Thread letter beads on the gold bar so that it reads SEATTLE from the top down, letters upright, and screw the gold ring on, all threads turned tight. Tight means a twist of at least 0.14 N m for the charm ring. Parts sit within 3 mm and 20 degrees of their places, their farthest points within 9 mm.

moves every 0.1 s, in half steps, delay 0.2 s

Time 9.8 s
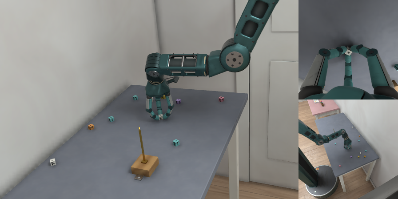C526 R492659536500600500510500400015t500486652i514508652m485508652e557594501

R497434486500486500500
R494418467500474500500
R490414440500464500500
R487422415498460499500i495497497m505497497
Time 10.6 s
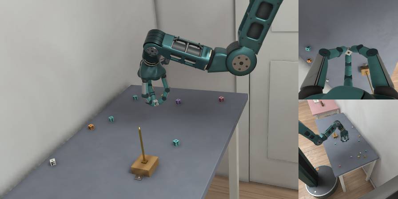C526 R488632516499600500545500411014t500486652i514508652m486508652e559595493

R480442390498456499500i494497497
R481444388498456499500
R481452388498458499500
R482462387498458499500i495498498m505498498
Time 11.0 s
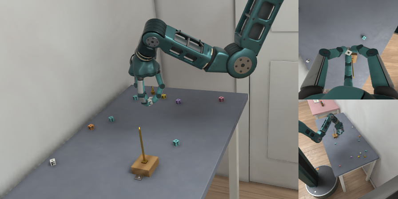C526 R484620492499600501572501430014t500486652i514508652m486508652e554593486

R483478394500464500500t500502499i496498498m504498498
R484492407500470500500i496498498m504498498
R489502433498482499500i496498498
R492506456
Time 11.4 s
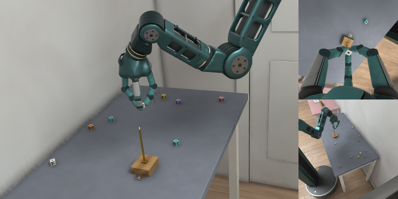C526 R480613469500600501588501453015t500486652i515508652m485508652e549589477

R498504480
hold
hold
R499500502
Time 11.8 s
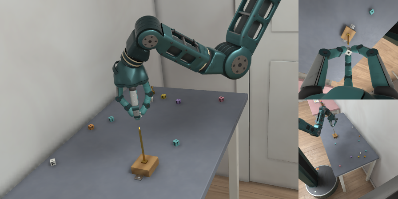C526 R478614461500600500591500458015t500486652i515508652m485508652e548588475

R499502502
R500508500
R500516500
R500522500500498500500
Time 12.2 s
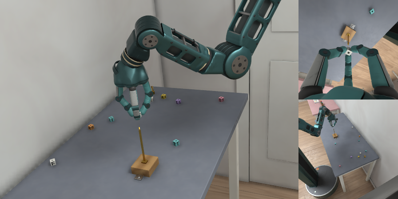C526 R478614461500600500591500458015t500486652i515508652m485508652e548588475

R500524500
R500522500
R500518500
R500518500
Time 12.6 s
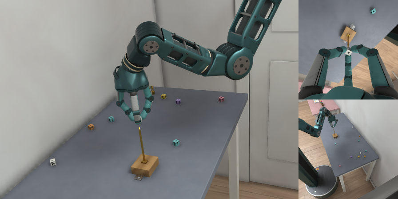C526 R478619461500600500591500459015t500486652i515508652m485508652e550589476

R500520500
R500522500t500501500i495498498m505498498
R500524500
R500538500
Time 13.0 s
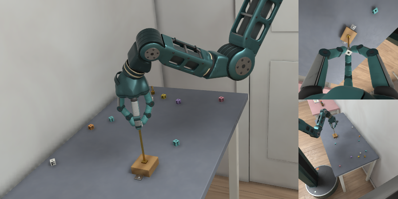C526 R478623461500600500591500459015t500486652i515508652m485508652e551590476

R500550500i495498498m505498498
R500564500i495498498m505498498
R500570500i495498498m505498498
R500568500t500502499i495498498m505498498
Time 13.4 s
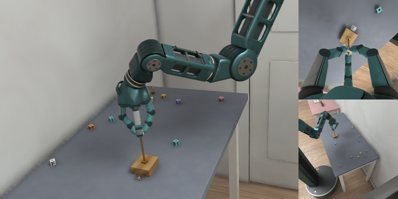C526 R478632461500600500591500459015t500486652i515508652m486508652e553592477

R500560500t500503499i494498498m506498498
R502546501t500502499i495498498m505498498
R502528501i495498498m505498498
R500512500i495498498m505498498
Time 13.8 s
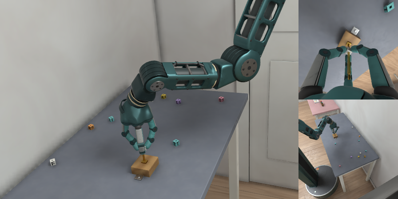C526 R478646461501600500591499459015t500486652i515508652m486508652e555592478

Ri495498498m505498498
R500500500i495498498m505498498
hold
Ri496499498m504499498
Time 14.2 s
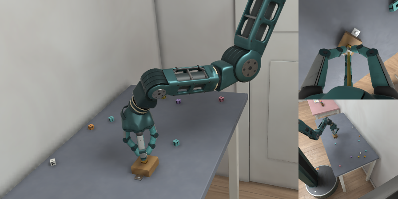C526 R478648461500600500591500459015t500486652i515508652m485508652e555593478

Rt500501500i499500500m501500500
Rt500499500i501500500m499500500
Rt500498500i501501500m499501500
Rt500497500i502501500m498501500
Rt500497500i502501500m498501500
Rt500493500i505503500m495503500
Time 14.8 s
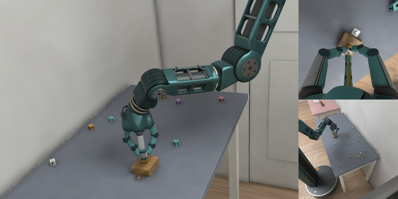C526 R478648461500600500591500459018t500484652i516509652m484509652e555593478

Rt500492500i505503500m495503500
hold
hold
R500496500
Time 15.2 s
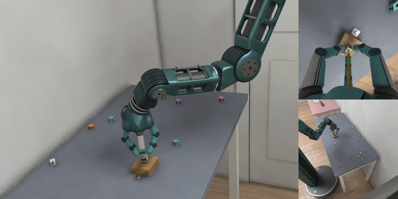C526 R478648461500600500591500459031t500476652i521512652m479512652e555593478

R500480500t500499500
R500458500
R500426500
R500402500
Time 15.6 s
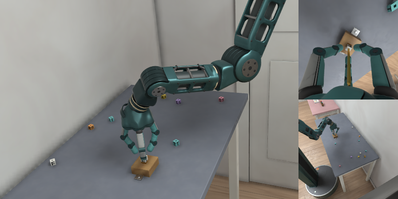C526 R478644461500600500591500459033t500475652i522512652m478512652e555592478

R499390502500502500500
R501394507500504500500
R508418527501514498500
R517448554501528498500
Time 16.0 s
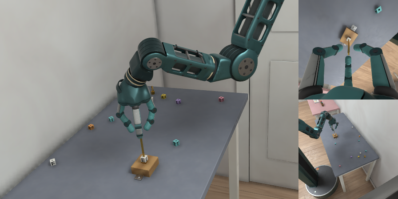C526 R478622461499600499591500457033t500475652i522512652m478512652e551590476

R525482586501542498500
R532510611501554498500
R535526620501560498500
R536532623500562500500
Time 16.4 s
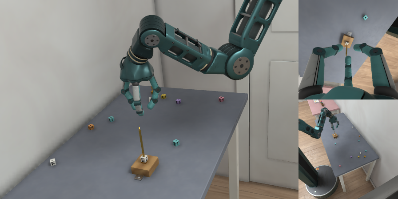C526 R483616478500600500575500433033t500475652i522512652m478512652e552591481

R537534621502562501500
R535534620503562499500
R535534620503562499500
R536534623501562498500
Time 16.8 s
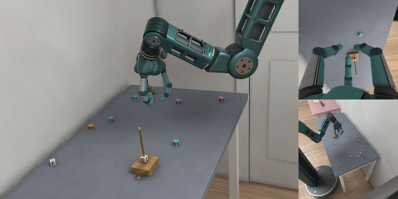C526 R492624507500600499532499405033t500475652i522512652m478512652e557595490

R536534623500562500500
R534534622502562501500
R535534620503562499500
R535534620503562499500
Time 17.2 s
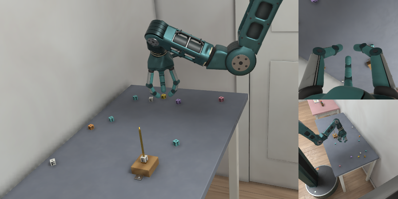C526 R500631530500600499492499400033t500475652i522512652m478512652e559595499

R536538618503562499500
R533544615502558501500
R528556596500544500500
R520564571500528500500
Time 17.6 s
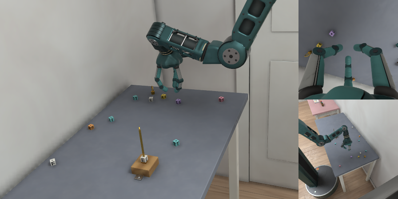C526 R507639555500600500449500414033t500475652i522512652m478512652e556592509

R512556539503512499500
R505542515
R501522503
hold
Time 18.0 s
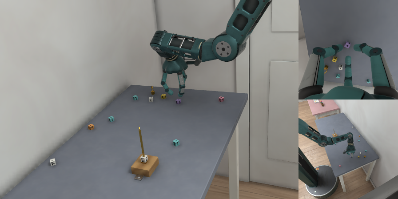C526 R511652565500600500438500421033t500475652i522512652m478512652e554590515

R498500499
hold
R500502500t500502500i498499500m502499500
R500512500t500505500i496498500m504498500
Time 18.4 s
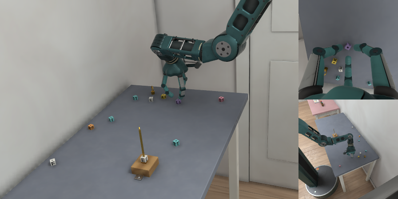C526 R511652565500600500438500421033t500475652i522512652m478512652e554590515

R498524499
R498526499t500505500i496498500m504498500
R498522499t500505500i496497500m504498500
R500518500t500505500i496497500m504498500
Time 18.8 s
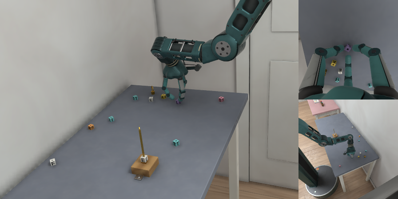C526 R510656565500600500438500421025t500480652i518510652m482510652e554589515

R500514500t500505500i496497500m504498500
Rt500505500i495497500m504497500
Rt500501499i497498498m503499498
Rt500504497i493496496m507496496
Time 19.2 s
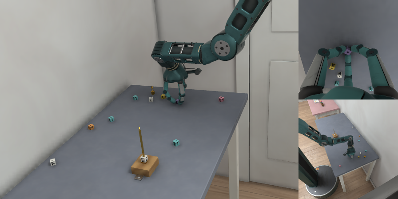C526 R510659565500600500438500421016t500484653i515508653m485509653e554589515

hold
Rt500504498i494497497m506497497
hold
hold
